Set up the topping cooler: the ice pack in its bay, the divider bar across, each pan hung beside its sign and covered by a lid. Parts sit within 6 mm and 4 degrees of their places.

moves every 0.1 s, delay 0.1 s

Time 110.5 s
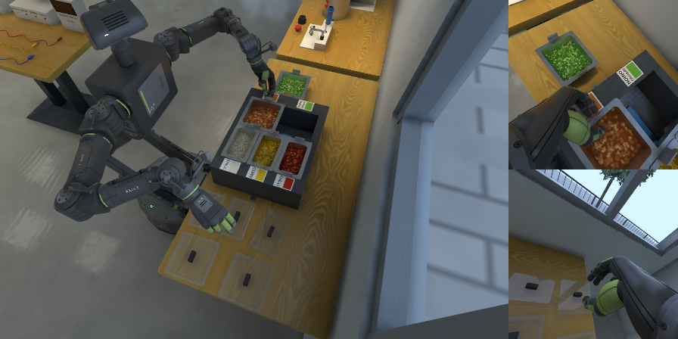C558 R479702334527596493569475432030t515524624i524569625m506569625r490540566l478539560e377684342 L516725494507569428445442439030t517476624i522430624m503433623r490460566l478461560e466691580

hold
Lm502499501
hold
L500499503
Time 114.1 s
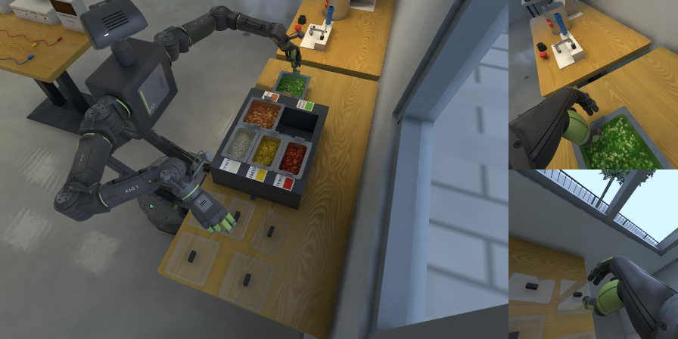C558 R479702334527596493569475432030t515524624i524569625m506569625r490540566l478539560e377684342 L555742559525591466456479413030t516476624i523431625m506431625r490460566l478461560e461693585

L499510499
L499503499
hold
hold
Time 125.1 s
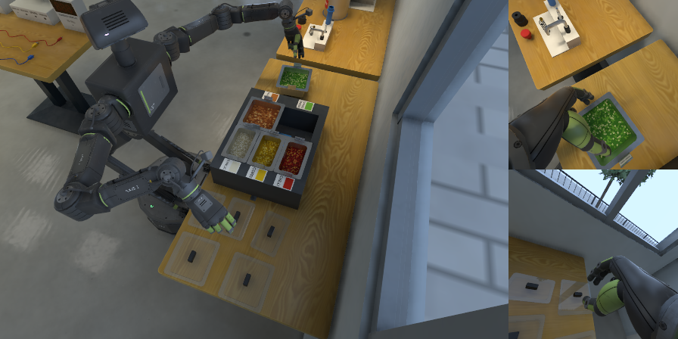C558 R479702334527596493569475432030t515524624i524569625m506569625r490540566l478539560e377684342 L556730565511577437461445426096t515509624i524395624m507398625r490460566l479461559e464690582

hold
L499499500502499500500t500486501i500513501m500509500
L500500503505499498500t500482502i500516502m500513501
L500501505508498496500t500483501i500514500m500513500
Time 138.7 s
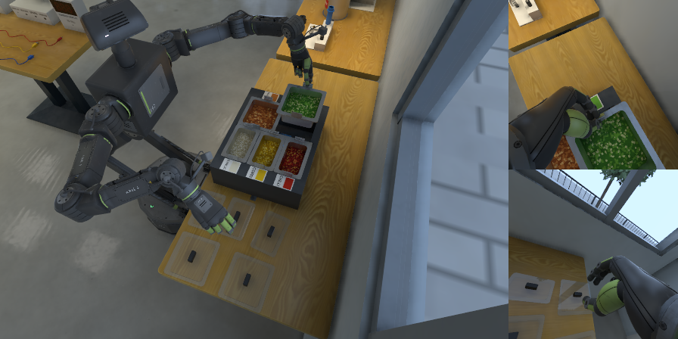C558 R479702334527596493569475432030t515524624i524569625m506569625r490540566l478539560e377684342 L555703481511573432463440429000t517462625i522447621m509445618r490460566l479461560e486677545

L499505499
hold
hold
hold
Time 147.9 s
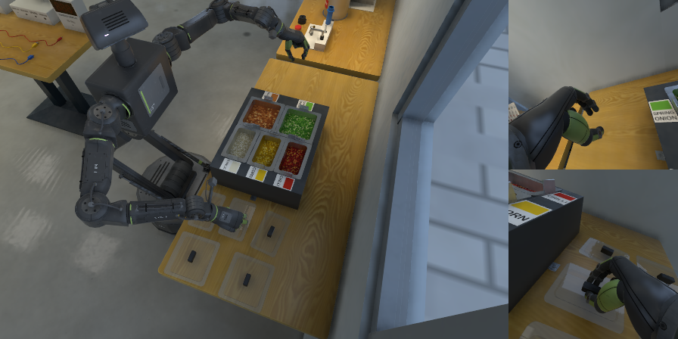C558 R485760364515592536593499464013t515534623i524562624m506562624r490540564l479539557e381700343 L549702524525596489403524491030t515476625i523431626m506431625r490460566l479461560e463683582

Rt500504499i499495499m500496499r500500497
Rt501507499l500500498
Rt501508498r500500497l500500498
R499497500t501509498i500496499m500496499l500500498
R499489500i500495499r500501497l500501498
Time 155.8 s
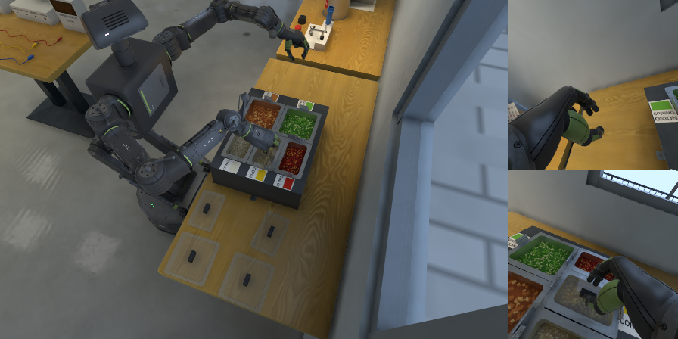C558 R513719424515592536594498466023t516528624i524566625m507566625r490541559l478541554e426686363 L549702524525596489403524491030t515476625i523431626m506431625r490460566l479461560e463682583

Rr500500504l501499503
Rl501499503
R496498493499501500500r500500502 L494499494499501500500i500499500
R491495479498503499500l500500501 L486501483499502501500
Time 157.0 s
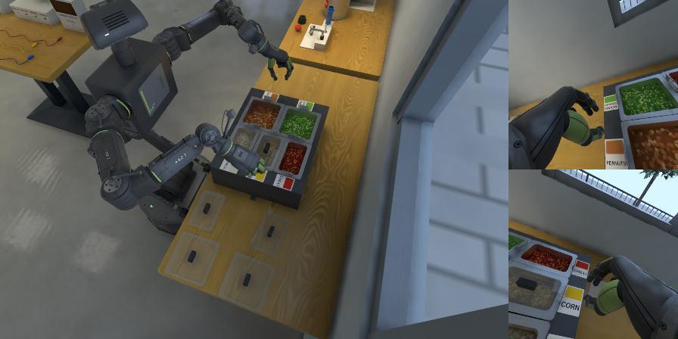C558 R500712388523595520586490450025t515527624i524566625m507567625r490540566l479539560e405683349 L527707495515597479401516503031t515476625i523430626m506431625r490460566l479461560e469681576

R480489449494508500500 L469506457497506504500
R480489450494507500500 L469506458497506504500
R480489450494507499500 L469506458497506504500e516495474
R480490451494508499500 L469506458497506503500
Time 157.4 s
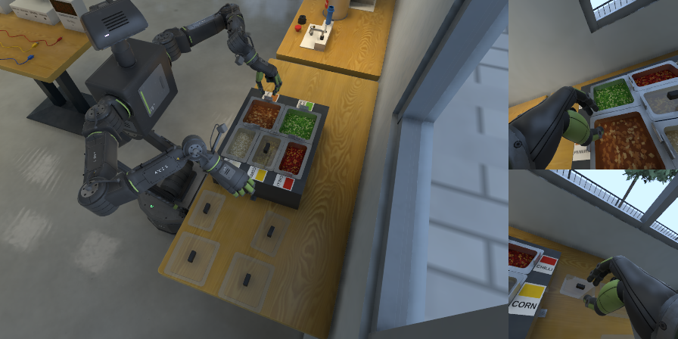C558 R492708366525596509579484441025t515527624i524566625m507567625r490540566l479539560e392682344 L514710476508596474401511511031t515476625i523430626m506431625r490460566l479461560e476681567

R481489452494508499500 L469506458497506503500
R482490453495507500500 L469506459497506504500
R484491460495506500500e482498498 L469506458497506504500
R487493471496505499500 L469507459497505504500
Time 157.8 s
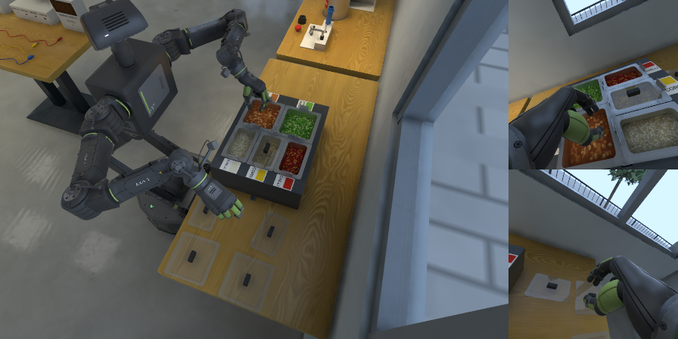C558 R484704344527596498572478434025t515527624i524566625m507567625r490540566l479539560e381683342 L500713458500595470402506519031t515476625i523430626m506431625r490460566l479461560e483680553

R492494482497503499500 L470507459497505503500
L471506460497506503500e508500461
R499498500 L473505464497506503500
L478503471497504503500
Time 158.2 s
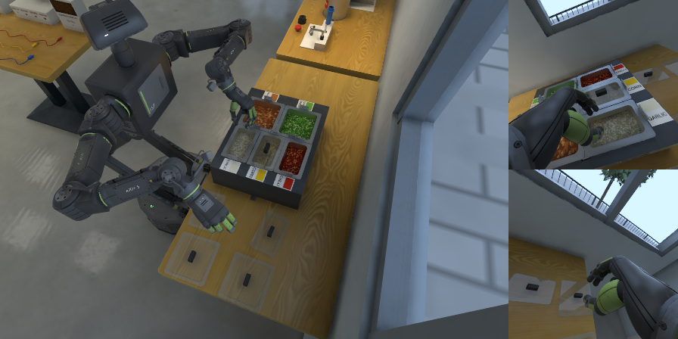C558 R480702334528596493569475432025t515527624i524566625m507567625r490540566l479539560e377682342 L487716439493594467404502527031t515476625i523430626m506431625r490460566l479461560e488681536

L484503481498503502500
L493500493
L498499500
hold
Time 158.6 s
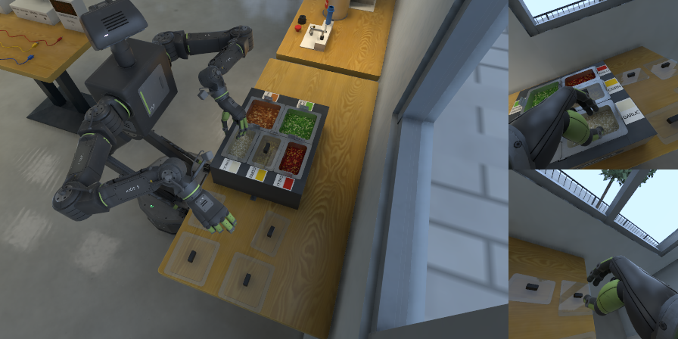C558 R480702334528596493569475432025t515527624i524566625m507567625r490540566l479539560e377682342 L480717430488593465405500532031t515476625i523430626m506431625r490460566l479461560e489682527

hold
hold
R500499501
R500499503
hold
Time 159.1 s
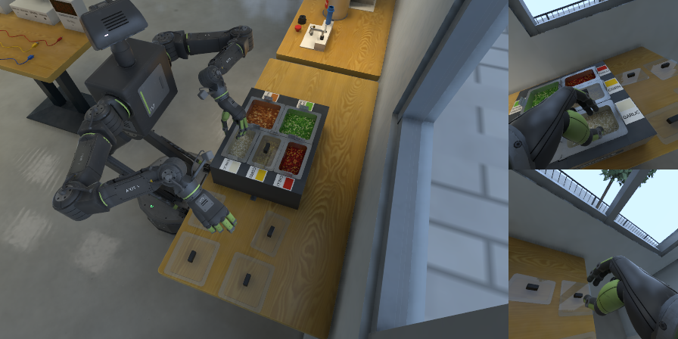C558 R480702335528596493569475432025t515527624i524566625m507567625r490540566l479539560e377682342 L480717430488593465405500532031t515476625i523430626m506431625r490460566l479461560e489682527

hold
hold
B500498500
B499491500
B498480500
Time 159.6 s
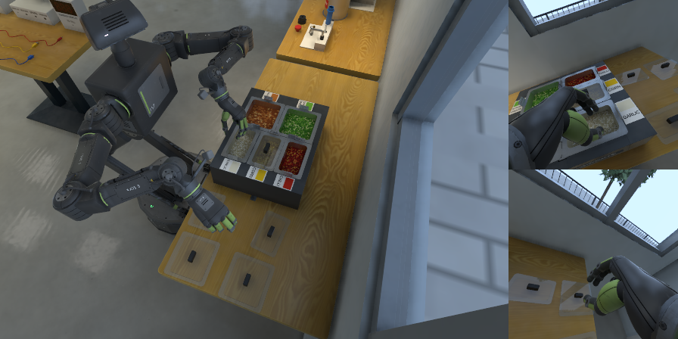C558 R480702335528596493569475432025t515527624i524566625m507567625r490540566l479539560e377682342 L480717430488593465405500532031t515476625i523430626m506431625r490460566l479461560e489682527

B497469499
R497500496 B497460499
B496452499
B496446499
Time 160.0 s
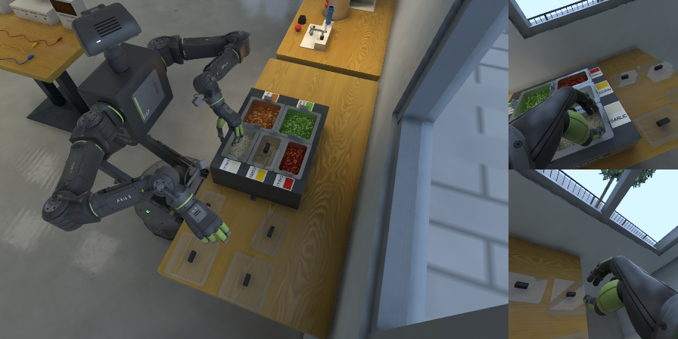C558 R475702324527596492569475432025t515527624i524566625m507567625r490540566l479539560e372682331 L475717419488593465405500532031t515476625i523430626m506431625r490460566l479461560e484682515

B495443498
B495443498
B495444499
B496447499
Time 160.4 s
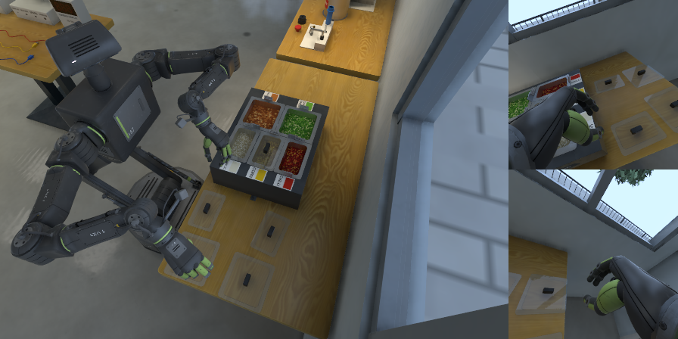C558 R464702301528596493568475431025t515527624i524566625m507567625r490540566l479539560e361682309 L465717396488593465405500532031t515476625i523430626m506431625r490460566l479461560e474682493

B496454499
B497461499
B498470500
B499481499
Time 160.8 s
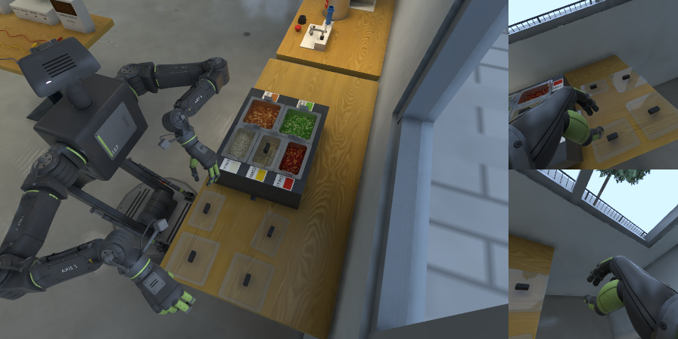C558 R455702282528596493568475431025t515527624i524566625m507567625r490540566l479539560e352682290 L456717377488593465405500532031t515476625i523430626m506431625r490460566l479461560e465682475

B499491499
hold
hold
hold
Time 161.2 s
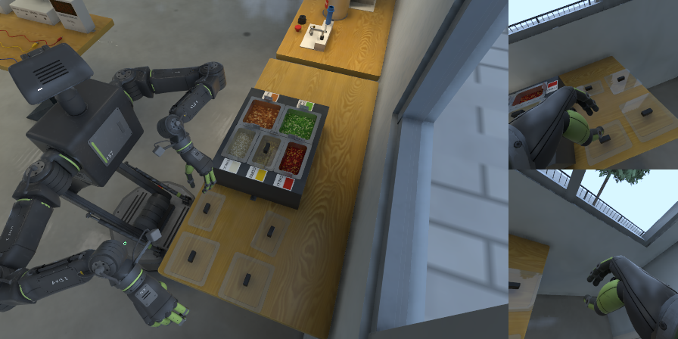C558 R453702278527596493568475431025t515527624i524566625m507567625r490540566l479539560e350682286 L454717373488593465405500533031t515476625i523430626m506431625r490460566l479461560e463682470

hold
hold
hold
hold
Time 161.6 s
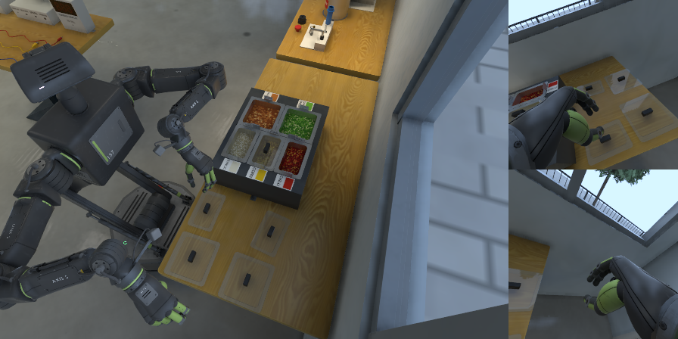C558 R453702278528596493568475431025t515527624i524566625m507567625r490540566l479539560e350682286 L453717373488593465405500533031t515476625i523430626m506431625r490460566l479461560e463682469

hold
hold
L500512502
L500526502
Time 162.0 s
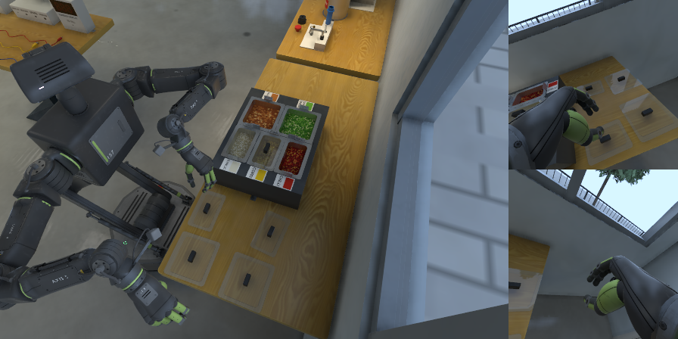C558 R453702278527596493568475431025t515527624i524566625m507567625r490540566l479539560e350682286 L454717373488593465405500533031t515476625i523430626m506431625r490460566l479461560e463682469

L500538502
L501543503
L501547504e499525504
L500547503
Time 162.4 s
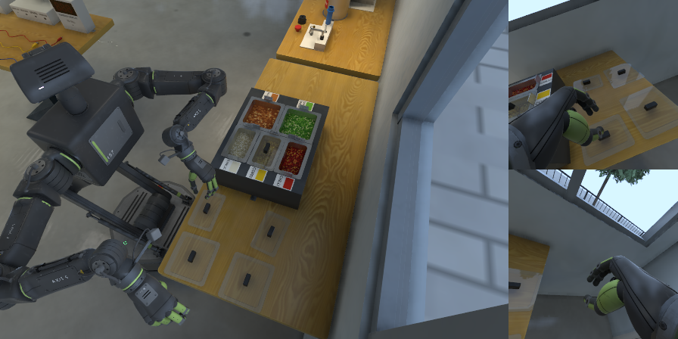C558 R453702278527596493568475431025t515527624i524566625m507567625r490540566l479539560e350682286 L454732373488593465405500533031t515476625i523430626m506431625r490460566l479461560e463691470

L500540502
L500532502
L500519502
L500508501
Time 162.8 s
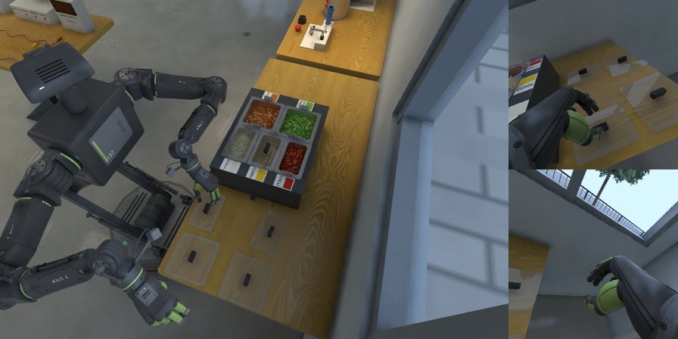C558 R453702278527596493568475431025t515527624i524566625m507567625r490540566l479539560e350682286 L454750374488593465406500533031t515476625i523430626m506431625r490460566l479461560e462701472

hold
L499499501
hold
hold
hold
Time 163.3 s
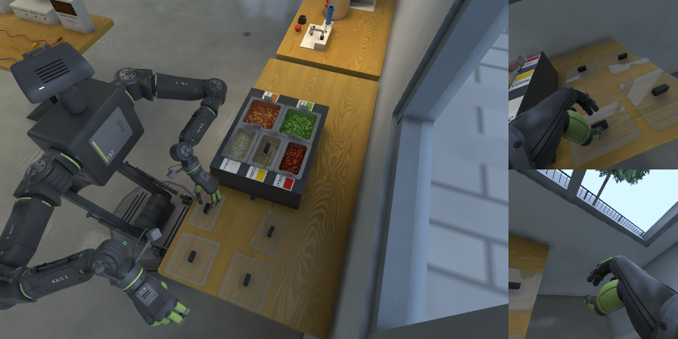C558 R453702278527596493568475431025t515527624i524566625m507567625r490540566l479539560e350682286 L454752374488593465405500533031t515476625i523430626m506431625r490460566l479461560e462703472

hold
L500499501
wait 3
L500507502
L499515502e498507499
L498518501e498509499
L498516501e498509499
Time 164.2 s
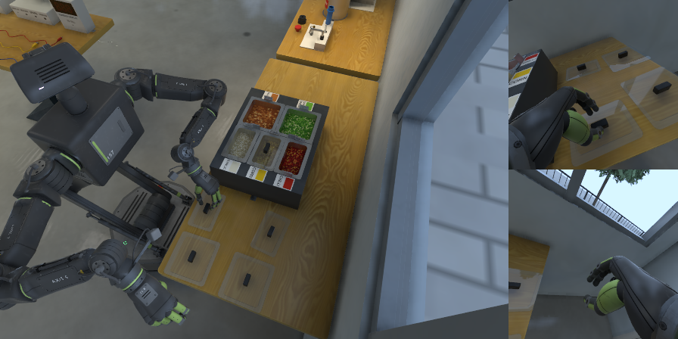C558 R453702278527596493568475431025t515527624i524566625m507567625r490540566l479539560e350682286 L454755374488593465405500532031t515476625i523430626m506431625r490460566l479461560e462705472

L499511501499499500500e499507500
hold
L499500501500500500500
hold
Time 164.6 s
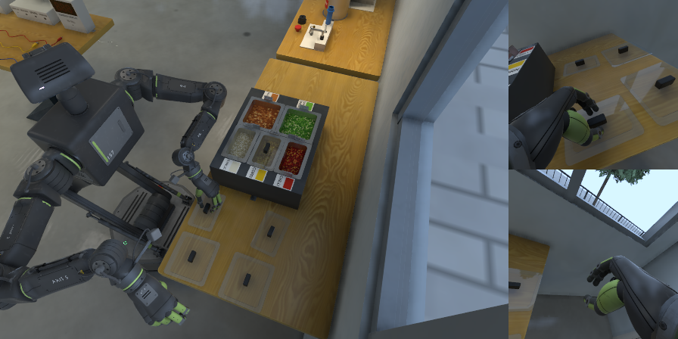C558 R453702278527596493568475431025t515527624i524566625m507567625r490540566l479539560e350682286 L454761374488593464405500532031t515476625i523430626m506431625r490460566l479461560e461707472

hold
Lt500493500i500507500m500505501
Lt500488500i500513500m500511501
Lm500511500
Lt500494499i500504499m500503499r500500499
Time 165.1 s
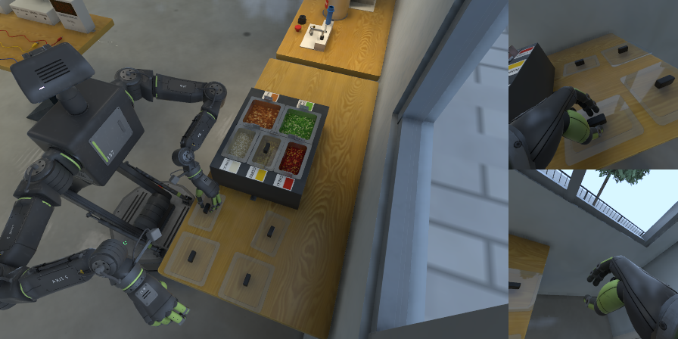C558 R453702278527596493568475431025t515527624i524566625m507567625r490540566l479539560e350682286 L454761374488593464405500532020t515471625i524436626m506435626r490460566l479461560e461707471

Lt501489496i499505497m500503497r500500497l500500498
Lt502482493i499507496m500506496l501500497
Li499508497r500500497
Li499509497m500507497r500500497l501499497
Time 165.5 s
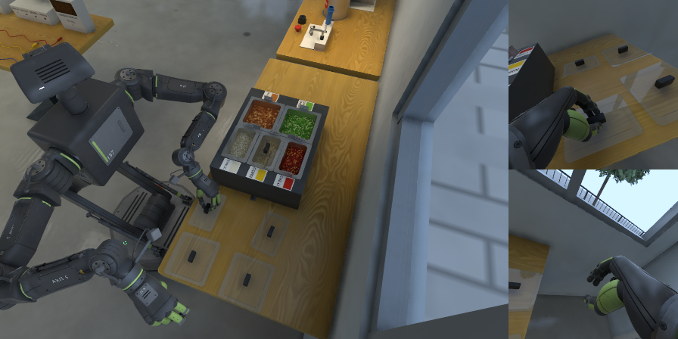C558 R453702278527596493568475431025t515527624i524566625m507567625r490540566l479539560e350682286 L454761374488593464405500532012t515465624i524439625m506439625r490460564l479461558e461707471

Lr500500497
Lm499508497r500500497l500500498
Lr500500497l500500498
L500497501
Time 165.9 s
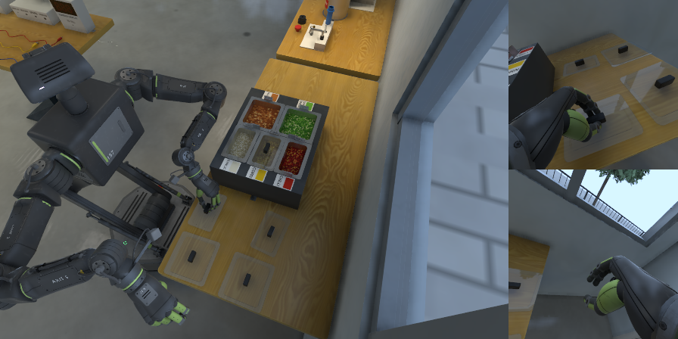C558 R453702278527596493568475431025t515527624i524566625m507567625r490540566l479539560e350682286 L454761374488593464405500532011t515465624i524439625m507439625r490460561l479460555e461707471

L500489501r500499497l500499498
L500479501
L499473501
L499472501t502485495m500507497r499499499l500499498
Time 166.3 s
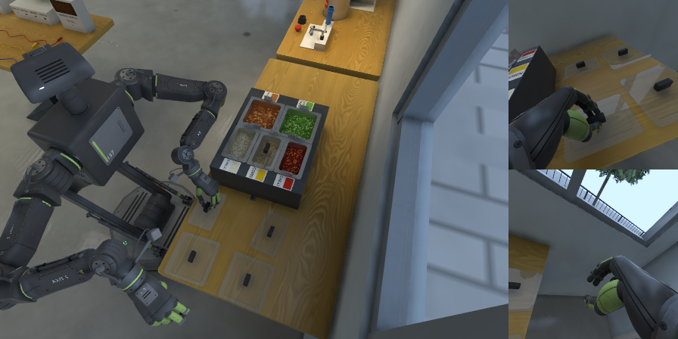C558 R453702278527596493568475431025t515527624i524566625m507567625r490540566l479539560e350682286 L454756374488593464405500532011t515465624i524439625m506439625r490460558l479459553e462705472

L499480501
L500489501
L500496501r500498499
hold
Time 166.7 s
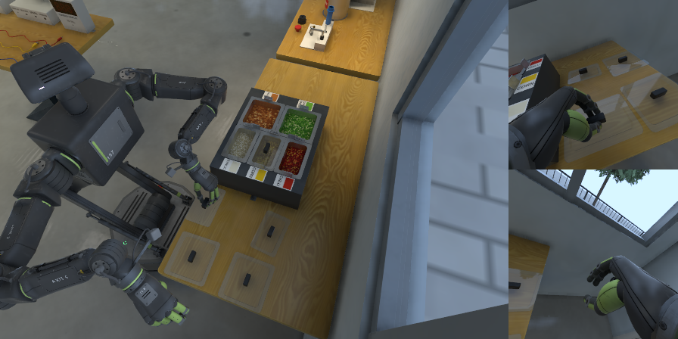C558 R453702278528596493568475431025t515527624i524566625m507567625r490540566l479539560e350682286 L454749374488593464405500532011t515465624i524440625m506439625r490459557l478458551e462701472

hold
hold
L499483501e502488500
L499467501e503477499
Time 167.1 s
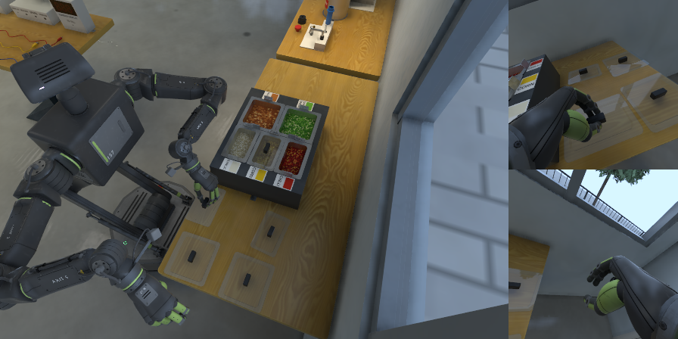C558 R453702278527596493568475431025t515527624i524566625m507567625r490540566l479539560e350682286 L454748374488593465405500532011t515465624i524440625m506439625r490457556l478458551e462701472

L499453501e503470499
L499447501
L501443503
L503446508
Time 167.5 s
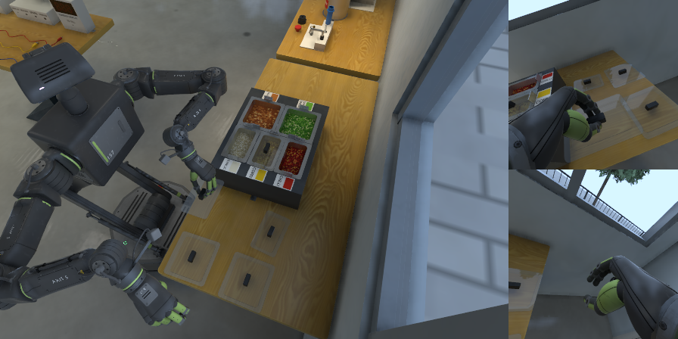C558 R453702278527596493568475431025t515527624i524566625m507567625r490540566l479539560e350682286 L454727374488593464405500532011t515465624i524440625m506439625r490457556l478458551e463690471

L511459523
L520474537e494490542
L525490546e490498554
L526500549
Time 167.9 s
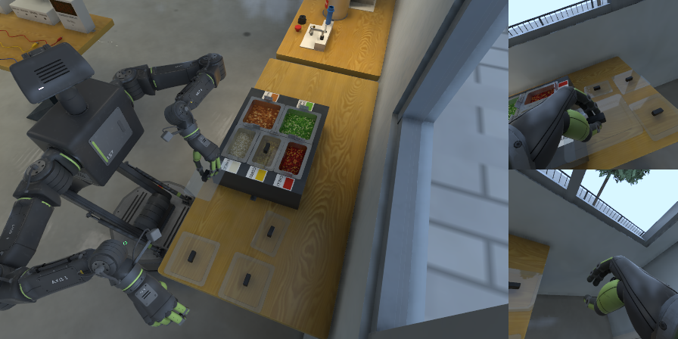C558 R453702278528596493568475431025t515527624i524566625m507567625r490540566l479539560e350682286 L460712385488593464405500532011t515465624i524440625m506439625r490457556l478458551e462681481

L526506550
L526506550
L527506550
L527505550
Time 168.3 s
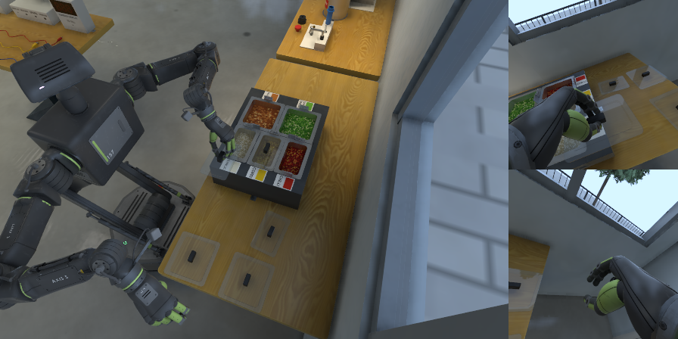C558 R453702278527596493568475431025t515527624i524566625m507567625r490540566l479539560e350682286 L472715406488593464405500532011t515465624i524440625m506439625r490457556l478458551e454685505

L527505550e470503540
L526505549
L523504543501500499500
L518504534
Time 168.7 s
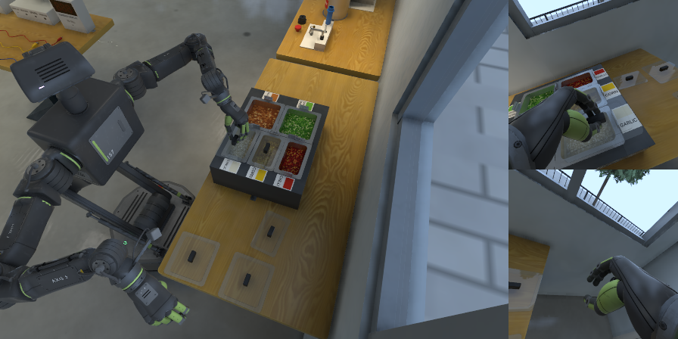C558 R453702278528596493568475431025t515527624i524566625m507567625r490540566l479539560e350682286 L484717427488593464405500532011t515465624i524440625m506439625r490457556l478458551e442687522

L511502521
L504501509
L500499502
hold
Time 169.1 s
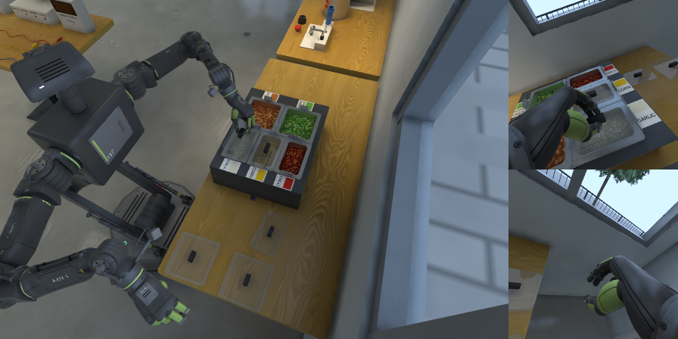C558 R453702278527596493568475431025t515527624i524566625m506567625r490540566l479539560e350682286 L488719434488593465405500532011t515465624i524440625m506439625r490457556l478458551e437688527

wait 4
L498499500
hold
Lt503484494i498509497
hold
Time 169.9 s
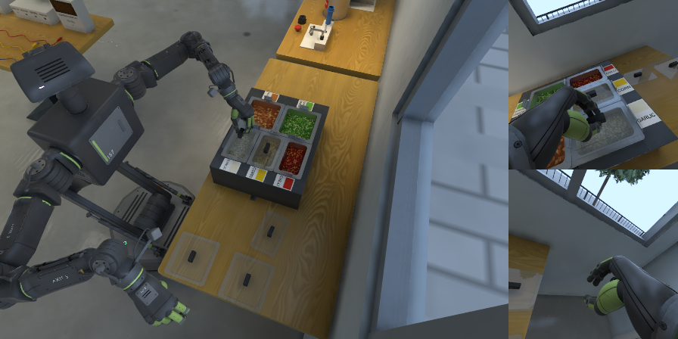C558 R453702278527596493568475431025t515527624i524566625m507567625r490540566l479539560e350682286 L488719434489593465405500532011t515465624i524440625m506439625r490457556l478458551e437688527

hold
L498506500
L497513499
L498516500
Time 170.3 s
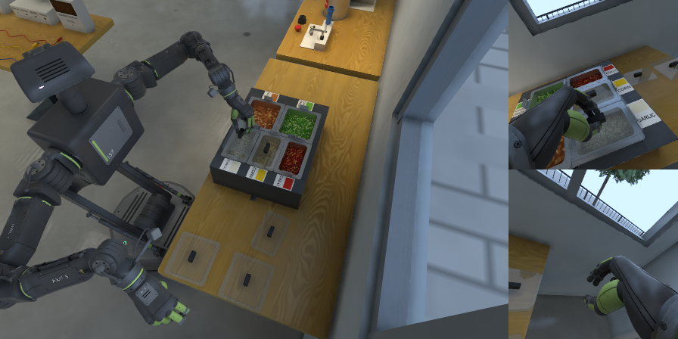C558 R453702278527596492568475431025t515527624i524566625m507567625r490540566l479539560e350682286 L487720434489593465405500532011t516465624i524439625m506439625r490457556l478458551e436688527

L499514500
L499509501
L499503501
hold
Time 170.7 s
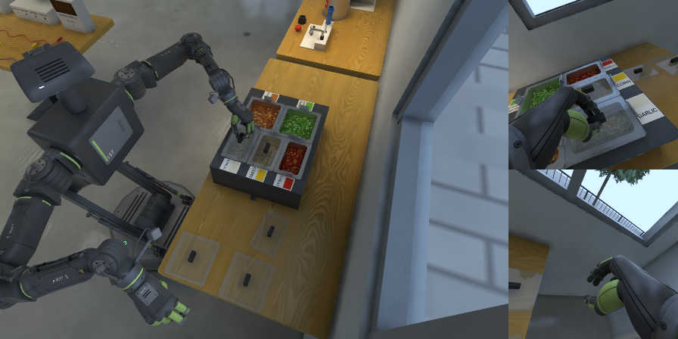C558 R453702278527596493568475431025t515527624i524566625m506567625r490540566l479539560e350682286 L487726434488593465405500532011t516465624i524439625m506439625r490457556l478458551e436690528

L499499500
hold
hold
L499499501500501501500
L499500501500502501500
